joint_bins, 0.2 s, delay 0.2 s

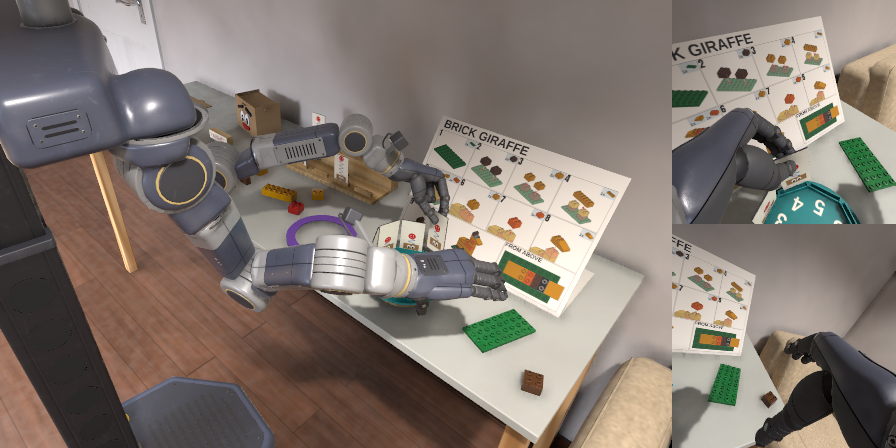R joints -1 24 72 121 28 -87 -36, 399 -469 198, 49 -4 -87, 77 -45 45, 96, tips 15 -12 123, 21 106 124, 4 106 125, -13 107 122, -28 104 102. L joints -38 54 -5 50 6 -52 43, 582 -270 157, -3 -56 -83, -99 15 -7, 0, tips 15 -40 124, 23 -53 125, 8 -52 126, -10 -42 56, -22 -42 51. Torso joints 552. Camera -80 -779 710, 50 64 -58, 79 -61 1

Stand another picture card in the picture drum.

128 128 128 128 128 128 128 255 128 128 128 128 128 128 128 128 128 128 128 128 128 128 128 128 128 128 128 128 128 128 0 128 128 128 128 128 128 128 128 128 128 128 128 128 128 128 128
